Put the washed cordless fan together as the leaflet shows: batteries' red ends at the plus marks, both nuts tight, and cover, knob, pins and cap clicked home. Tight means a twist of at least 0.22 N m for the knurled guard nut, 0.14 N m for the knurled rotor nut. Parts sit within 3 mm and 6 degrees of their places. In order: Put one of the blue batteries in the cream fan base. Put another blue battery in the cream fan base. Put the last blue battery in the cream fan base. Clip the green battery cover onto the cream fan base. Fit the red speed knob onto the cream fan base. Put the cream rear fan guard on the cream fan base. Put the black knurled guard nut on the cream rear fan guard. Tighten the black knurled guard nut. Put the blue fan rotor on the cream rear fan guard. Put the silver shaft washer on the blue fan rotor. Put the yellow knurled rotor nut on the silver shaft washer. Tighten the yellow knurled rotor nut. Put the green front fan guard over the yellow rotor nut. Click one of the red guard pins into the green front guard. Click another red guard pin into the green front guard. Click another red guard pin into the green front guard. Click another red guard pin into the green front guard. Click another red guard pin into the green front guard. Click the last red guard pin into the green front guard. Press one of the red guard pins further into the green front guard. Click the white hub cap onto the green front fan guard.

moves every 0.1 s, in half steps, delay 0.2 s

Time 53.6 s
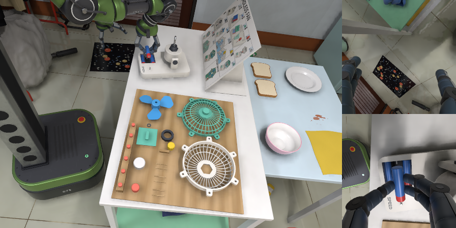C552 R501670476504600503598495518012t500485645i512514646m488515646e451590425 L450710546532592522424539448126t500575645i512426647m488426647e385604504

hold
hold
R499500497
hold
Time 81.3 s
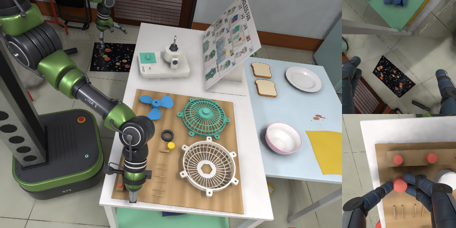C552 R501684323500600506502494600015t500484643i512516646m488516645e431602381 L450710546532592522424539448126t500575645i512426647m488426647e385604504

R498466516500498500500t500521491
R499454540500492500500m500481492
R500448568500488500500
R500450597500482500500
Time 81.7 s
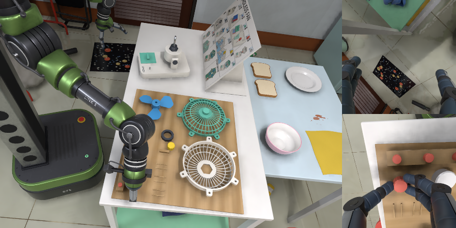C552 R501681324500600505501495600015t500484643i512516646m488516646e429602383 L450710546532592522424539448126t500575645i512426647m488426647e385604504

R501454619500478500500t500519492i500482493m500482493
R501460632500474500500
R500466638502470501500
R502470640502468501500t500519492i500483493m500483493
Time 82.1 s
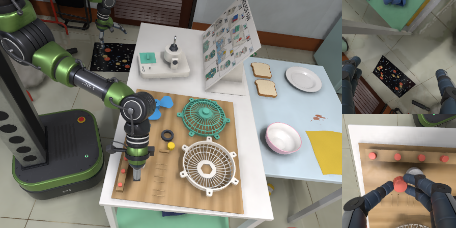C552 R501673340500600505490495599015t500484644i512516646m488516646e420604390 L450710546532592522424539448126t500575645i512426647m488426647e385604504

R502474640502466501500t500518492i500484493
R502476640503464499500
R501480642503464499500m500484494
R501482642502462501500i500484494
